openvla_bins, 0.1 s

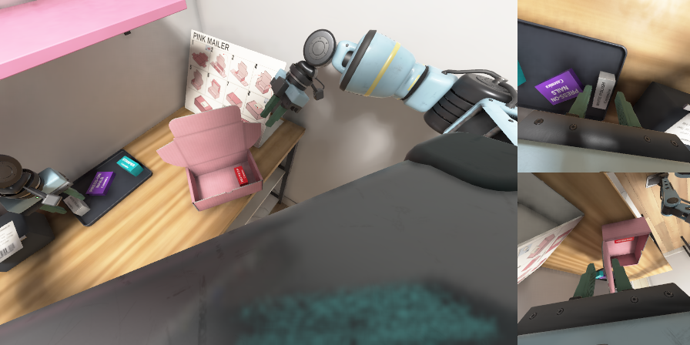R 26 -162 543, -56 58 59, 36 81 -46, 30. L -563 91 542, -10 46 88, -59 69 -42, 43. Base. Camera 1355, 0 -54 -84

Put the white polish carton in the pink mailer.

128 128 128 128 128 128 70 128 130 132 128 128 128 101 128 128 128
